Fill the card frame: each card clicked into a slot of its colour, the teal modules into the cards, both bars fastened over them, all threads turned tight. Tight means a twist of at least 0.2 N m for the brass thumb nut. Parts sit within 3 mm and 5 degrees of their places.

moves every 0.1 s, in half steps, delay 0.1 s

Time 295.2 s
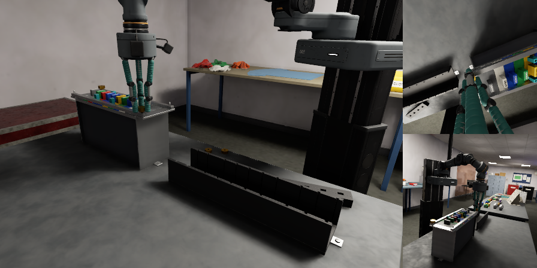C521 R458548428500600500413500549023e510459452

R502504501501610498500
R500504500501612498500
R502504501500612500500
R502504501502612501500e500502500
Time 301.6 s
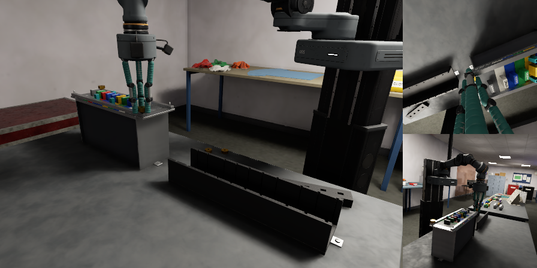C521 R458549428500600500408500540024e510459452

R502498501500608500500
R502498501500610500500
R502498501500610500500
R502498501500610500500e499504502
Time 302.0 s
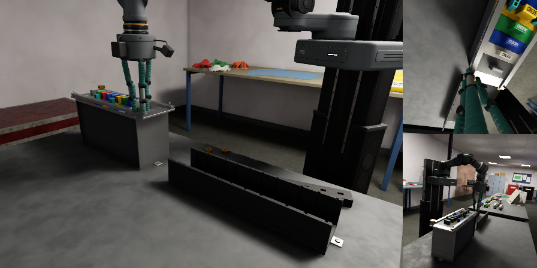C521 R458549428500600500467500595024e510458452

R502498501502610501500
R502498501502610501500
R502498501500610500500
R502498501500610500500
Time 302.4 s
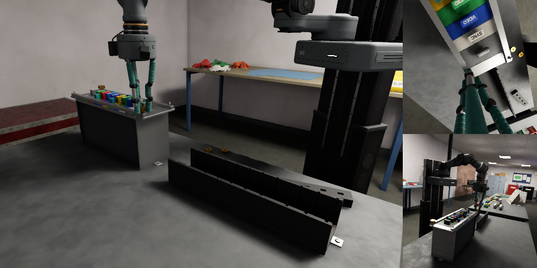C521 R458549428500600500557500582024e510458451

R502498501500610500500
R502498501502608501500
R502498501502610501500
R502498501500610500500
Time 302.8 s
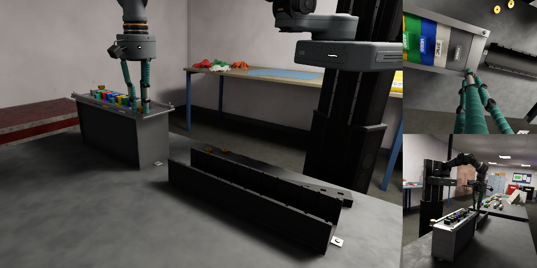C521 R458549428500600500597500524024e510458450

R502498501500610500500
R502498501502610501500
R502498501502610501500
R502498501500610500500
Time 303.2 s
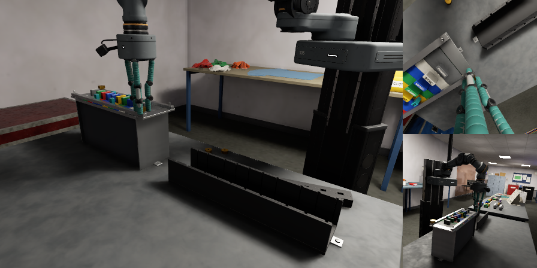C521 R458549428500600500576500435024e510457449

R502498501500602500506e496500498
R502498501501560498500
R502498501501510498500
R500500500500454500500
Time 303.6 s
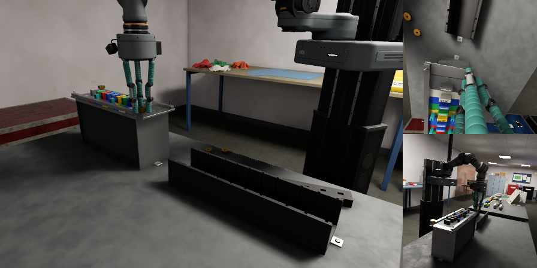C521 R458549428500600500529500404030e510457449

R499500497500410500500
R500500500500392500500
R500500500498390499500
R500500500498390499500
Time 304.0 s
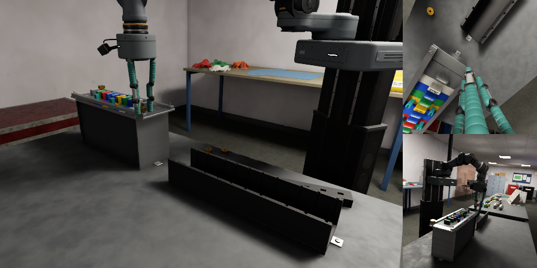C521 R458549428500600500581500442030e510457449

R500500500498390499500
R500500500500390500500
R500500500500390500500
R500500500498392499500
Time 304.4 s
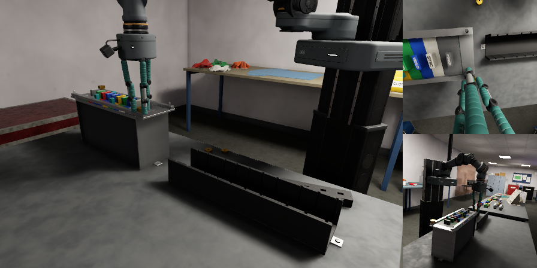C521 R458549428500600500598500522030e510458450

R499500502498392499500
R498500499498390499500
R500500500498390499500
R500500500500390500500
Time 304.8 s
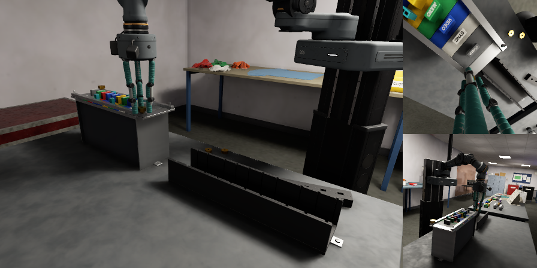C521 R458549428500600500559500581030e510458451

R500500500500390500500
R500500500501390498500
R500500500499392497500
R500500500498392499500
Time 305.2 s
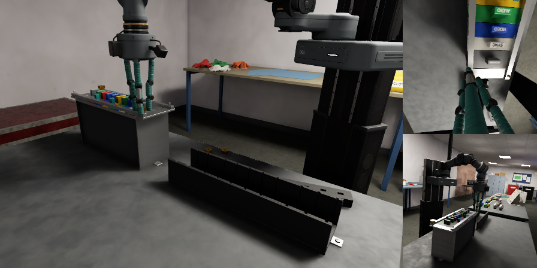C521 R458549428500600500479500598030e510459451

R502500501500390500500
R502500501500390500500
R500500500498390499500
R500500500499390497500e499512506
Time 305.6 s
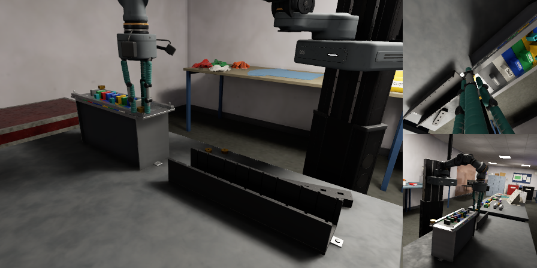C521 R458549428500600500414500551030e510459452

R500500500501390498500
R500502500500390500500
R500500500500392500500
R500500500500392500500
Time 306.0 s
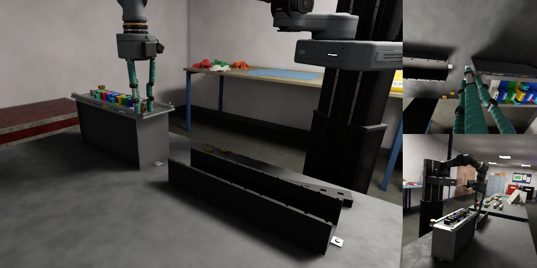C521 R458549428500600500408500460030e510460452

R500500500498390499500
R499500502498390499500
R499500502500398500500
R500500500500438500500
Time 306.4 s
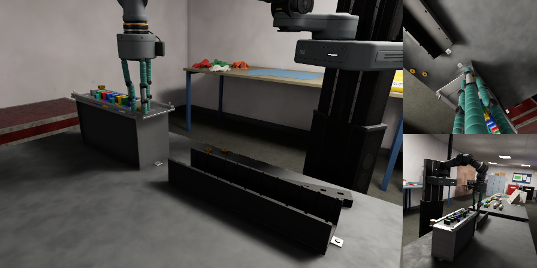C521 R458549428500600500458500409030e510460453

R501500498500478500500
hold
hold
R499500502500504500492
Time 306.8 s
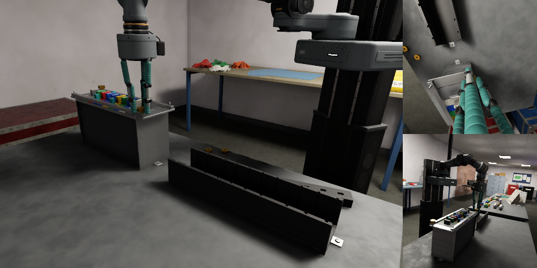C521 R458549428500600500485500401030e510460452

R500500500500512500500
R500500500500550500500
R500500500500590500500
R502500501502608501500e501506503
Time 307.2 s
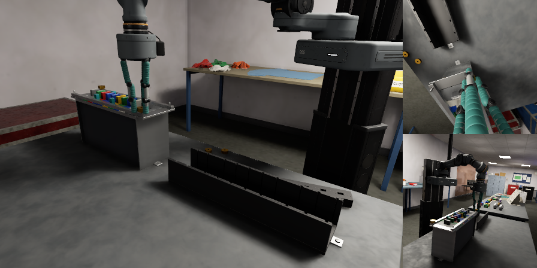C521 R458549428500600500460500409025e510460452

R502500501502610501500
R502500501500610500496
R502500501500610500500
R502500501500610500500
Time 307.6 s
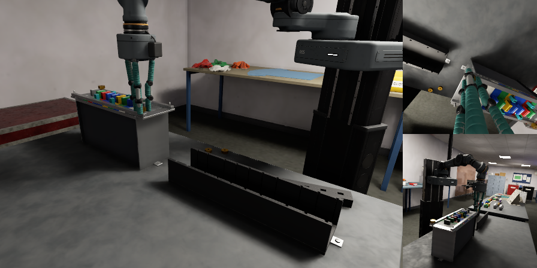C521 R458549428500600500405500469024e510460453

R502498501500608500500
R502498501500608500500
R502498501500610500500
R502498501500610500500
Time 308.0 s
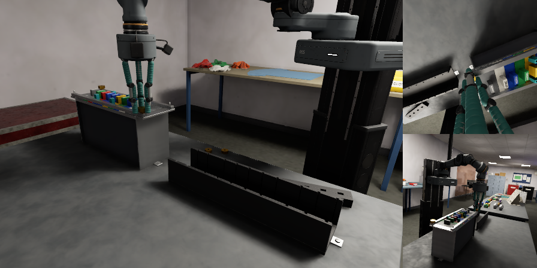C521 R458549428500600500408500539024e510460452

R502498501500610500500
R502498501502610501500
R502498501502610501500
R502498501500610500500e499500502
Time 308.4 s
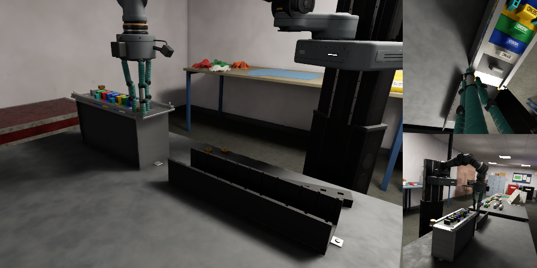C521 R458549428500600500477500597024e510459451

R502498501500610500500
R502498501500610500500
R502498501502610501500
R502498501502610501500
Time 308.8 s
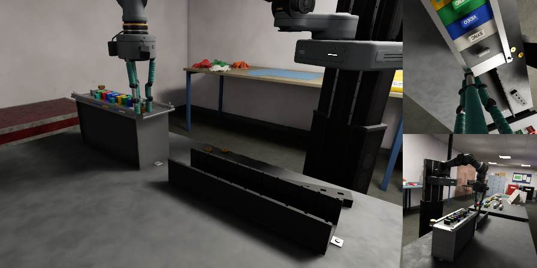C521 R458549428500600500548500588024e510459451

R502498501502610501500
R502498501502610501500
R502498501502610501500
R502498501502610501500e500500500
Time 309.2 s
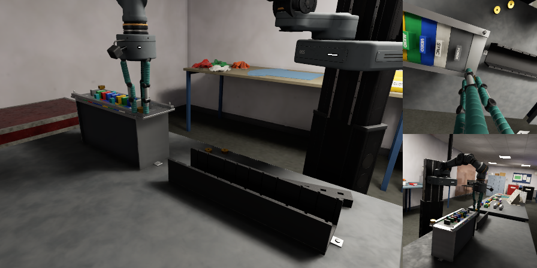C521 R458549428500600500597500524024e510458450

R502498501502610501500
R502498501500610500500
R503498499500610500500
R502498501502610501500
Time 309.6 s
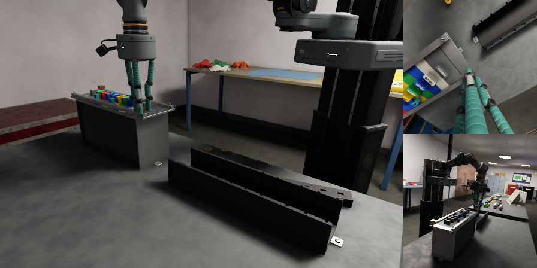C521 R458549428500600500582500443024e510457450

R502498501502602501510
R502498501500560500506
R502498501500510500500
R500498500500454500500
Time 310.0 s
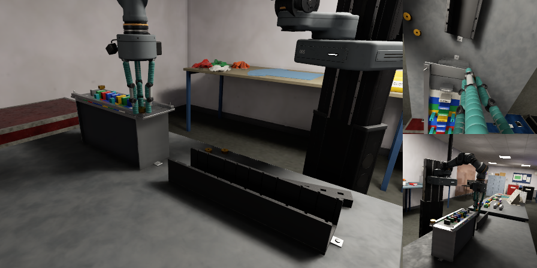C521 R458549428500600500529500404028e510456449

R500500500501410498500
R500502500501392498500
R499500497500390500500
R500500500498390499500
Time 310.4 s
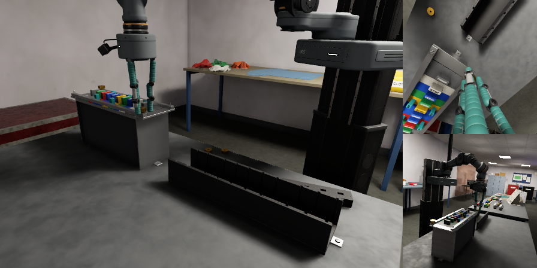C521 R458549428500600500575500433030e510457449

R500500500498390499500
R500500500498390499500
R500500500498390499500
R499500502500390500500
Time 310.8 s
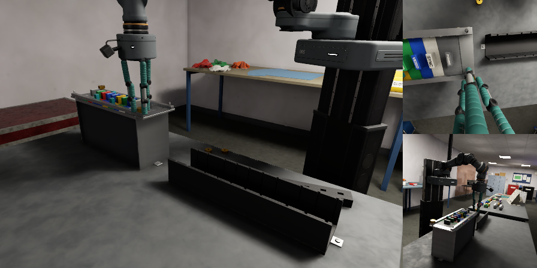C521 R458549428500600500599500511030e510458450

R501500498500390500500
R500500500498390499500
R500500500498392499500
R500500500498392499500
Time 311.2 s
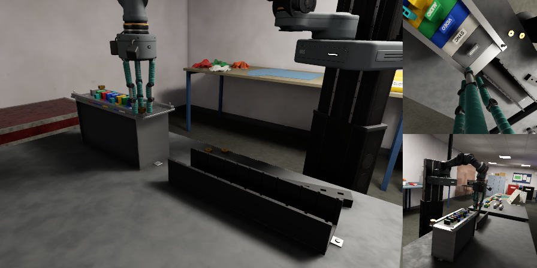C521 R458549428500600500559500581030e510458451

R500500500500390500500
R500500500500390500500e500512509
R500500500501390498500
R499500502499390497500
